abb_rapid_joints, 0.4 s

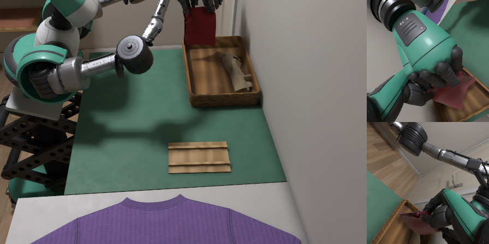R joints 124 6 -66 69 96 -79 -28, 568 134 229, 28 -1 -96, 0 100 -1, 2, tips 14 35 125, 20 51 126, 4 52 126, -13 49 122, -28 49 109. L joints 115 28 -49 62 96 -96 -57, 657 134 230, 28 0 -96, 0 100 0, 1, tips 15 -36 125, 21 -52 126, 4 -52 125, -12 -47 122, -28 -49 109. Torso joints 90. Base. Camera 482 -1268 937, 4 74 -68, 100 -6 0
T_ROB_R: MoveAbsJ [124.2,5.6,-66.2,69.0,95.7,-78.7,-27.8], vmax, fine, tool0;
T_ROB_R: g_MoveTo 1.7;
T_ROB_R: Set_thumb [14.1,35.1,125.4];
T_ROB_R: Set_index [20.3,51.5,125.7];
T_ROB_R: Set_middle [4.2,52.3,126.1];
T_ROB_R: Set_ring [-13.1,49.4,122.3];
T_ROB_R: Set_little [-27.9,48.7,109.3];
T_ROB_L: MoveAbsJ [114.7,27.9,-49.1,61.7,95.8,-96.4,-57.1], vmax, fine, tool0;
T_ROB_L: g_MoveTo 0.8;
T_ROB_L: Set_thumb [15.2,-36.3,125.2];
T_ROB_L: Set_index [20.5,-52.1,126.1];
T_ROB_L: Set_middle [3.7,-52.3,125.5];
T_ROB_L: Set_ring [-12.3,-47.1,121.7];
T_ROB_L: Set_little [-27.6,-49.0,109.3];
Set_torso [90.5];
Set_base [0.0,0.0,0.0];

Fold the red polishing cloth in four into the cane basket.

T_ROB_R: MoveAbsJ [118.5,10.4,-67.9,70.8,94.4,-75.2,-34.7], vmax, fine, tool0;
T_ROB_R: g_MoveTo 0.0;
T_ROB_R: Set_thumb [16.5,54.9,118.8];
T_ROB_R: Set_index [19.8,41.3,121.6];
T_ROB_R: Set_middle [4.5,46.5,123.3];
T_ROB_R: Set_ring [-12.5,47.9,121.2];
T_ROB_R: Set_little [-27.8,48.6,109.3];
T_ROB_L: MoveAbsJ [110.9,23.8,-50.8,58.0,91.3,-89.4,-59.9], vmax, fine, tool0;
T_ROB_L: g_MoveTo 0.0;
T_ROB_L: Set_thumb [16.9,-54.5,118.4];
T_ROB_L: Set_index [20.5,-40.6,122.3];
T_ROB_L: Set_middle [4.4,-48.6,123.2];
T_ROB_L: Set_ring [-12.0,-47.3,121.6];
T_ROB_L: Set_little [-27.5,-49.0,109.3];
Set_base [0.2,0.1,0.0];
